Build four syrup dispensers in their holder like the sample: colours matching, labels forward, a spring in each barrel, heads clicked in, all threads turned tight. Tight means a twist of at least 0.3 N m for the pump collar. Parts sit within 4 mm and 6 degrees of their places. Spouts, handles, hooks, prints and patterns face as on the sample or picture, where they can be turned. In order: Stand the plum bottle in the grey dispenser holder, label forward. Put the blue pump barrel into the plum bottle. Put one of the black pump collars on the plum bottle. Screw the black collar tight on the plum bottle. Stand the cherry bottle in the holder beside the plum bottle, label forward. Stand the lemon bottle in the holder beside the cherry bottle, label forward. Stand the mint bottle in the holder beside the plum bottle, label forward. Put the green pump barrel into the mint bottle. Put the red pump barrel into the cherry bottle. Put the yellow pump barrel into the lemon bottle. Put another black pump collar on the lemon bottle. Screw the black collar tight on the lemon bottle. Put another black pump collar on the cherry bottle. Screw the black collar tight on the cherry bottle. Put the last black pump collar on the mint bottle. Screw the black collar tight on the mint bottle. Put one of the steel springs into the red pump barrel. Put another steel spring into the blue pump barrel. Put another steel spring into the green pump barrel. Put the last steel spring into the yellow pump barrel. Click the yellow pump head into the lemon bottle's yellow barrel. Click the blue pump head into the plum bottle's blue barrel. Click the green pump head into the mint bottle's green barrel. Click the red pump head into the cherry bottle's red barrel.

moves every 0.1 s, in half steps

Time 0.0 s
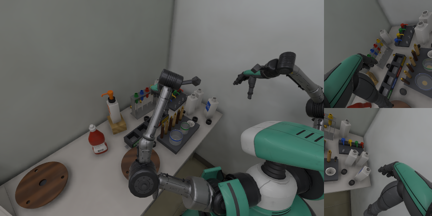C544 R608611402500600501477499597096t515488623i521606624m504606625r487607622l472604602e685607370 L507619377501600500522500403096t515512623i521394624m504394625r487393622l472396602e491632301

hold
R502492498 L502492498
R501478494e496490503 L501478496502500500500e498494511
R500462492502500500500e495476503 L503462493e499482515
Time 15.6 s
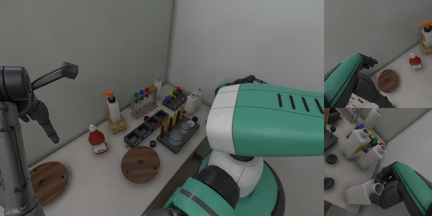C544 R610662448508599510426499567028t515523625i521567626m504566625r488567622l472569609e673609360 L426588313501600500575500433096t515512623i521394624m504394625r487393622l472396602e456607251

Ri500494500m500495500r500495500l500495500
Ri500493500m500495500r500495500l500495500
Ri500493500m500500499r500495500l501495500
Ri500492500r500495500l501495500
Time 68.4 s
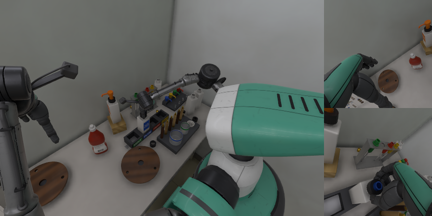C544 R483659398499600500509500600031t514523624i524570626m506568625r490541557l478542551e561599408 L426588313501600500575500433096t515512623i521394624m504394625r487393622l472396602e456607251

R499500496502606498500r500501499e425490432
R499498496502604500500e433490432
R499498496502604500500e442500434
R498498498500604500500e449514441
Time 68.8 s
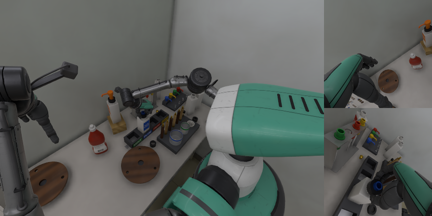C544 R483659397500600501576499565031t514523624i524570626m506568625r490542556l478542551e547597394 L426588313501600500575500433096t515512623i521394624m504394625r487393622l472396602e456607251

R498498500500598500500e455512442
R498498500500584500500e466506446
R498496500502562500500e472506455
R500496500500532500500t503514497m500496499r500501500
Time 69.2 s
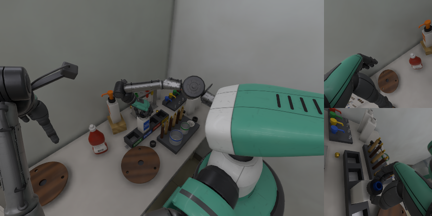C544 R482659397501600501599499517031t514523624i524570626m506568625r490542556l478542551e538599383 L426588313501600500575500433096t515512623i521394624m504394625r487393622l472396602e456608251

R500498500500510500500t503511498i499492498m500497499
hold
hold
R502498500
Rt502511498
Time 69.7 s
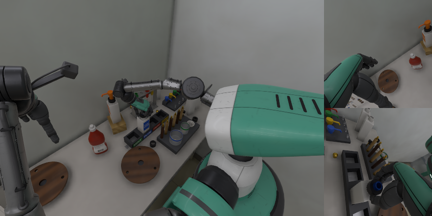C544 R482659397501600500599499515032t515522624i524570626m506568625r490543556l478542551e538600382 L426588313501600500575500433096t515512623i521394624m504394625r487393622l472396602e456608251

R502498500500496500500t501504499i500497499m500499499
R502498500500492500500t500499500i500501500m500501500
R502500500500472500500t500499500i500501500m500501500e511490512 Le502500500
R502500502500446500500t500498500i500502500m500502500e520484529
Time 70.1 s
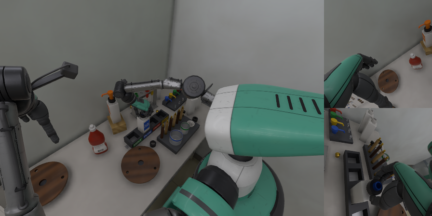C544 R482659397501600500597499524035t515521624i525572626m506569625r490543556l478542551e539599384 L426588313501600500575500433096t515512623i521394624m504394625r487393622l472396602e456608251

R502498502500420500500t500498500i500502500m500503500e534480544
R500498502498400500500t500496500i500505500m500505500
R500498502498392500500t500495500i499505500m500507500r500500503l501498503
R502500502500390500500t500497500r500499504l501498505
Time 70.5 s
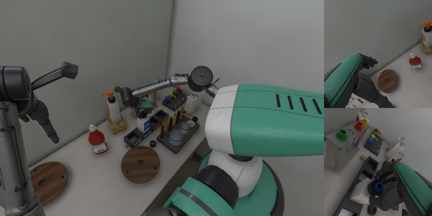C544 R482659398500600500568500574042t515518624i525575626m506573625r490543556l478542551e548592393 L426588314501600500575500433096t515512623i521394624m504394625r487393622l472396602e456608251

R502498500500390500500r500498507l501498505
R500498500498392500500l500499502
R500500502498392500500r500500503l500500502
R500500502498390500500r500500502l500500502e585494556
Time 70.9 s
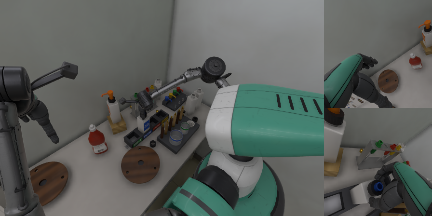C544 R482658398500600500494500600047t515515624i524578626m506578625r490541563l479539556e563587404 L426588313501600500575500433096t515512623i521394624m504394625r487393622l472396602e456608251

R502500502500390500500r500500502
R502500500500392500500l500500502e584516550
R502502500498394500500r500499501
R500502502498394500500e571532538
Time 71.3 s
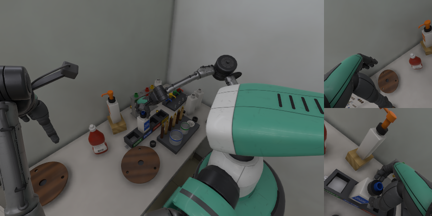C544 R482658398500600500418500557047t515515624i524578626m506578625r490541565l479539559e580590414 L426588313501600500575500433096t515512623i521394624m504394625r487393622l472396602e456607251

R500502502498402500500
R499500504498410502500
R498500502498414500500
R498500500498414500500e500576520
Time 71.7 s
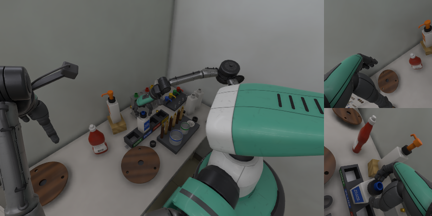C544 R482658398500600501400500500047t515515624i524578626m506578625r490540566l479539559e588599419 L426588313501600500575500433096t515512623i521394624m504394625r487393622l472396602e456608251

R498502500498414500500e481596516
R500504502498416500500
R500502502498422500500
R500498498498444500500
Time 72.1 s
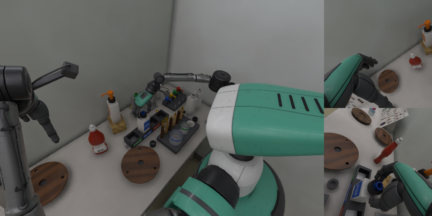C544 R482658399499600500422500437047t515515624i524578626m506578625r490540566l479539559e582614421 L426588314501600500575500433096t515512623i521394624m504394625r487393622l472396602e456607251

R500500498500474500500
hold
hold
hold
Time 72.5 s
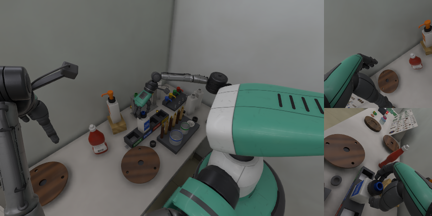C544 R482658398500600500430500429047t515515624i524578626m506578625r490540566l479539559e580615420 L426588313501600500575500433096t515512623i521394624m504394625r487393622l472396602e456607251

hold
hold
R500500500
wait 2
R500500500t500503500i500496499m500497500
R500500500500502500500t500505500i500494499m500496500
R500500500500504500500i500495500m500496500
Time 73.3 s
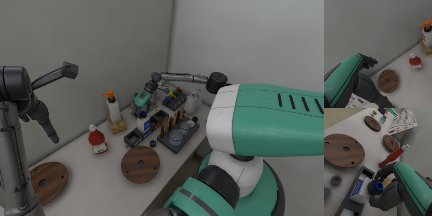C544 R482659398500600500429500429042t515518624i524574625m506575625r490540566l479539559e580615420 L426588313501600500575500433096t515512623i521394624m504394625r487393622l472396602e456607251

R500498500500504500500t500504500i500496500m500496500
R500498500500504500500t500504500i500496500m500496500
R500500500500508500500t500504500i500501500m500496500
R502500500500526500500t500499500m500496500
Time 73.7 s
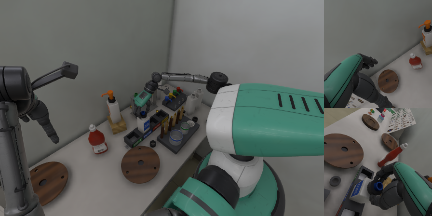C544 R482659398500600500426500432035t515521624i524572625m506571625r490540566l479539559e581615420 L426588313501600500575500433096t515512623i521394624m504394625r487393622l472396602e456607251

R502500500500550500500t501500500i499500500m500501500
R502500500500572500500t501507499i500496500m500498500
R502498500500586500500t501513498i500493499m500496499r500500497l501500498
R504498499500592500500t501516496i499491498m500492497
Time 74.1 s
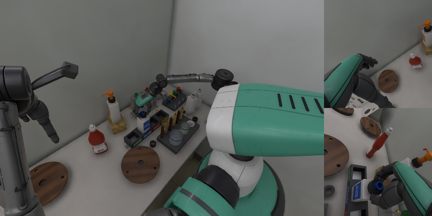C544 R482659399500600500404500474033t514523624i524572625m506571625r490540565l479539559e587610421 L426588313501600500575500433096t515512623i521394624m504394625r487393622l472396602e456607251

R502500500500592500500t502515497r500500497l501500497
R502500498500596500500t503515496i499491498m499491497r500500497e482482493
R500500498500604500500l500500498
R500500500500610500500r500500497l500500498
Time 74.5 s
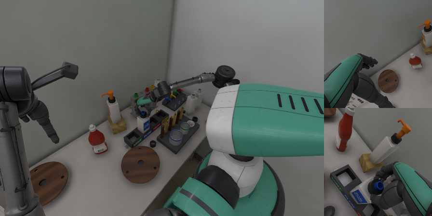C544 R482659398499600499409500542032t514523624i524571625m506570625r490540561l479539556e585605420 L426588313501600500575500433096t515512623i521394624m504394625r487393622l472396602e456608251

R500498500502612500500m500492498r500500497l500501498e422474469
R502498500502612498500
R502498498502612498500r500501498l500501498e406476448
R500498498502614498500
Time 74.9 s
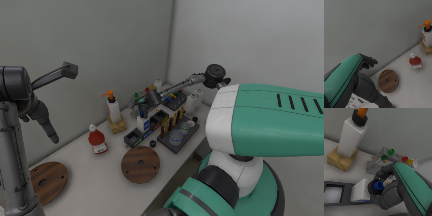C544 R482659398499600500468500595032t514523624i524571625m506570625r491540558l479540553e568601413 L426588313501600500575500433096t515512623i521394624m504394625r487393622l472396602e456608251

R500498498502614498500e413480434
R502502498500612498500t503516497r499501498l500501499e420482431
R500498498500612500500e431486431
R500498498500612500500e434494430
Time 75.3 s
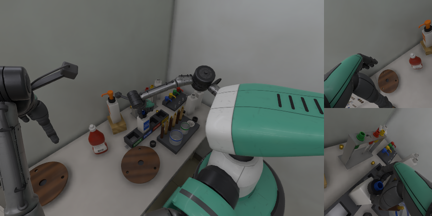C544 R482659398499600500547501588032t514523624i524571625m506569625r490541556l478541552e551598399 L426588313501600500575500433096t515512623i521394624m504394625r487393622l472396602e456607251

R500498498500612498500i498491498r500502499l500501499e443510434
R500498498500606498500e449518439
R500500500502592500500e460512445
R500498500502570500500e471504451
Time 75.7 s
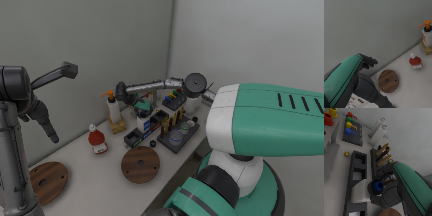C544 R482660398500600500595500531032t514523624i524570625m506569625r490543556l478542551e540600386 L426588313501600500575500433096t515512623i521394624m504394625r487393622l472396602e456607251

R500496500500538500500
hold
hold
hold
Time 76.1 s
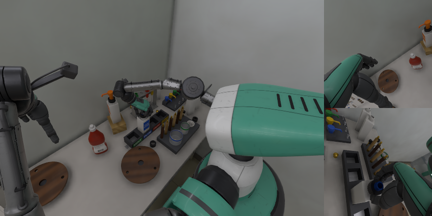C544 R482659398500600500599500515032t514523624i524571625m506569625r490543556l478542551e538600383 L426588313501600500575500433096t515512623i521394624m504394625r487393622l472396602e456608251

hold
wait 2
R502498500t504516496
hold
hold
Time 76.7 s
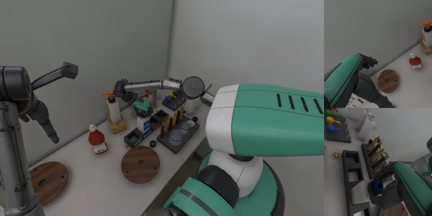C544 R482659398500600500599500515032t515523624i524571625m506569625r490543556l478542551e538600383 L426588313501600500575500433096t515512623i521394624m504394625r487393622l472396602e456608251

hold
R502498500500496500500t502511498i499494499m500495498
R502498500500488500500t500502500i500499500m500499500
R502498500500466500500t500499500i500501500m500501500e511490516
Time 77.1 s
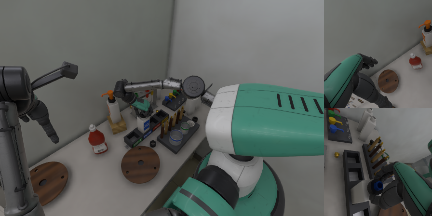C544 R482659398500600500598500519033t516522624i524571625m506569625r490543556l478542551e539599383 L426588313501600500575500433096t515512623i521394624m504394625r487393622l472396602e456608251

R502498500500442500500t500499500i500501500m500502500e523488532 Le500502502
R502498502500418500500t500499500i500502500m500502500e534482546
R502496502500402500500t499498500i500503500m500503500
R502498500500394500500t499495500i500505500m500506500r500499502l500499501
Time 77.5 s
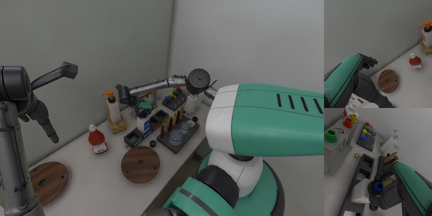C544 R482659398500600500573500568038t516520625i524574625m506572625r490543556l478542551e546595391 L426588314501600500575500433096t515512623i521394624m504394625r487393622l472396602e456607251

R502500500500392500500t499495500r500496503l501497503
R502500502500392500500i500502500r500499505l501497504
R502498502500394500500t500499500r500499504l501499505
R502498500500394500500t500501500r500501505l500500504
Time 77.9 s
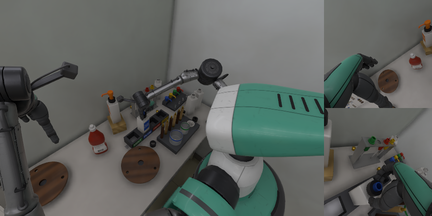C544 R482659398500600500503500600047t515515625i524577625m506577625r490541560l479539555e559588402 L426588313501600500575500433096t515512623i521394624m504394625r487393622l472396602e456608251

R502500500500392500500t500501500r500499505l500500502e582494552
R502500500498392500500l500500502
R500500500498394500500r500500502e585514548
R500502502500394500500r500500501l500500502
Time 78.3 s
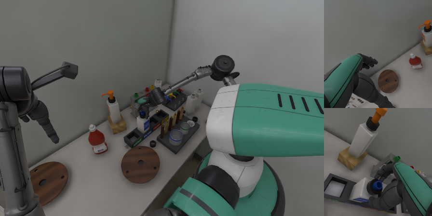C544 R482658398500600500431500572046t515516625i524577625m506577625r490540565l478539558e577589412 L426588313501600500575500433096t515512623i521394624m504394625r487393622l472396602e456608251

R500502502500394500500
R500500502498402500500
R500500502498410500500e535536521
R498500502498414500500l501500500
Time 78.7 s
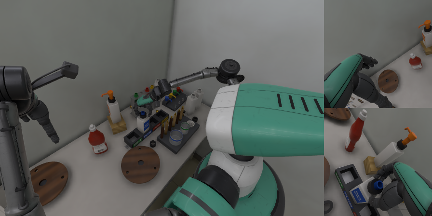C544 R483658398500600501400500508046t515516625i524577625m506577625r490540566l478539559e588597418 L426588314501600500575500433096t515512623i521394624m504394625r487393622l472396602e456608251

R496500501498414500500e502566518
R498502500498416500500e483588516
R500502502498420500500
R500500502498430500500
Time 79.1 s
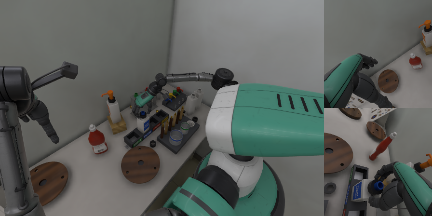C544 R482658398499600500413499450046t515516625i524577625m506577625r490540566l479539559e585611421 L426588314501600500575500433096t515512623i521394624m504394625r487393622l472396602e456608251

R502500498500456500500
hold
hold
hold
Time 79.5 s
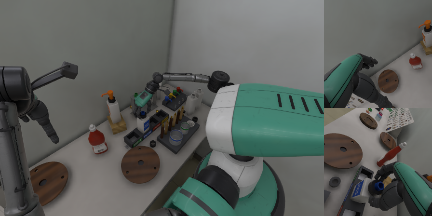C544 R482658398499600500425499434046t515516625i524577625m506577625r490540566l479539559e582614421 L426588313501600500575500433096t515512623i521394624m504394625r487393622l472396602e456608251

hold
hold
R498500500
R498502502
hold
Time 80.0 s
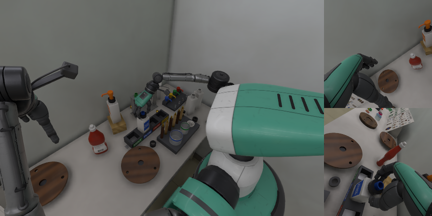C544 R482659399499600500425500434046t515516625i524577625m506577625r490540566l479539559e582614420 L426588313501600500575500433096t515512623i521394624m504394625r487393622l472396602e456608251

hold
hold
Rt500505500i500495500m500495500
hold
Rt500505500i500495500m500495500
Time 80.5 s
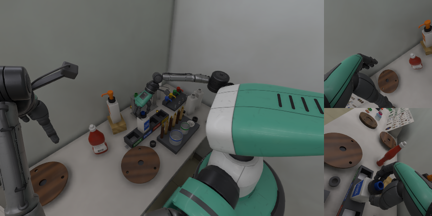C544 R482659399499600500425500434038t515520625i524573626m506573625r490540566l479539559e582614421 L426588313501600500575500433096t515512623i521394624m504394625r487393622l472396602e456608251

Rt500505500i500494500m500495500
Rt500505500i500494500m500495500
Rt500501500i500499500m500499500
Rt500509498i499496499m500497499r500500499l500500499
Rt501517496i499493498m500493497r500500497l500500497
Rt502521494i499490497m500491496
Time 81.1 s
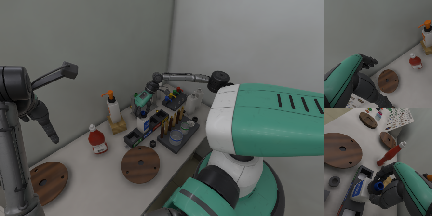C544 R482659399499600500425500434033t515523625i524571626m506570625r490540565l479539558e582614421 L426588313501600500575500433096t515512623i521394624m504394625r487393622l472396602e456608251

Rr500500497l501500497
R502498500500516500500t501521495i498488498m500489497r500500497
R502498498500544500500t501520495r500500497l501501498
R502498498500568500500r500500497l500500498
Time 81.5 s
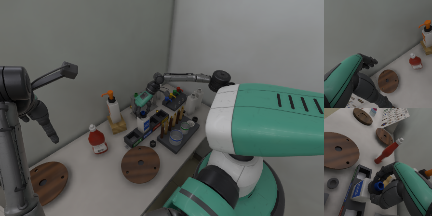C544 R482659399499600500416500446032t514523624i524570626m506570625r490540561l479540555e584613421 L426588314501600500575500433096t515512623i521394624m504394625r487393622l472396602e456608251

R504498497500582500500e531452500
R504500497500588500500t504521495r500501497l500500498
R502500498500590500500
R499500496500590500500e482484491
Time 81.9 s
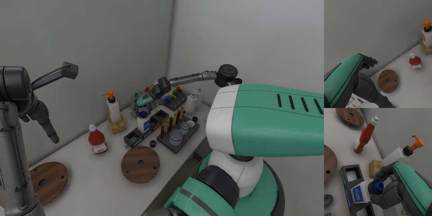C544 R482659398499600500400499504031t514523624i524570626m506570625r491541558l479540552e589603420 L426588313501600500575500433096t515512623i521394624m504394625r487393622l472396602e456608251

R500500498502596498500r499501499l500501499
R500500498502606498500
R500500498502606500500e426474470
R499500496502592500500t503521494r500501499l500501499
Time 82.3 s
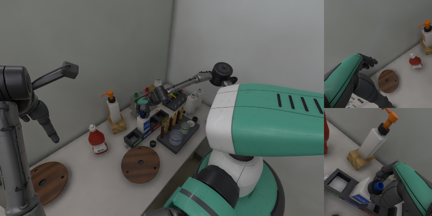C544 R482659398500600500422499563031t515523625i524570626m506570625r490541557l479541552e578600417 L426588314501600500575500433096t515512623i521394624m504394625r487393622l472396602e456608251

R500500498502574498500
R502500498500558498500e448492474
R502498498500548498500
R500498498500542498500e461486471
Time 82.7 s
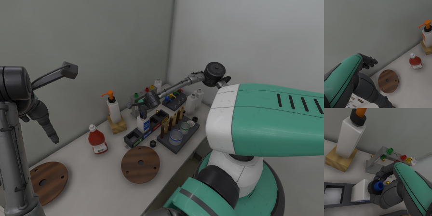C544 R482659398500600501466499594031t515523624i524570626m506570626r490542556l478542551e567598411 L426588314501600500575500433096t515512623i521394624m504394625r487393622l472396602e456608251

R500498498500532500500
R502498500502518500500
R502500500
hold
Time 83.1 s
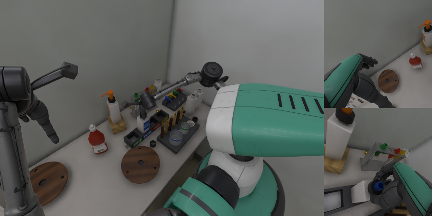C544 R482659397500600501481499598031t514524624i524570626m506570626r490542556l478542551e563597408 L426588313501600500575500433096t515512623i521394624m504394625r487393622l472396602e456608251

hold
hold
R500498498500506500500t505525492i498486496m500487495r500501500
R500498500500514500500t506538485i497479493m499480492l500500501
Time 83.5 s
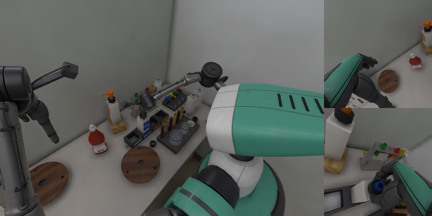C544 R482659397500600501484499599031t514524624i524570626m506570626r490543556l478542551e563597408 L426588313501600500575500433096t515512623i521394624m504394625r487393622l472396602e456608251

R500498500500522500500t507544480i497476491m499477490
R500498500500526500500t508545479i497475491m499476489
R500498498500524500500
R502498498500518500500l500500499
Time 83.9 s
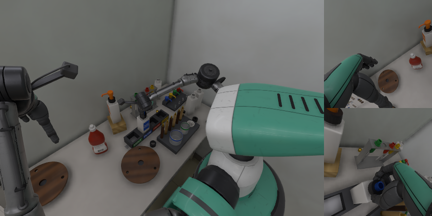C544 R482659397500600501500499600029t512525624i526569625m506570625r490543556l478542552e559598406 L426588313501600500575500433096t515512623i521394624m504394625r487393622l472396602e456608251

R502498500500510500500
hold
R502498500500502500500t512545478
hold
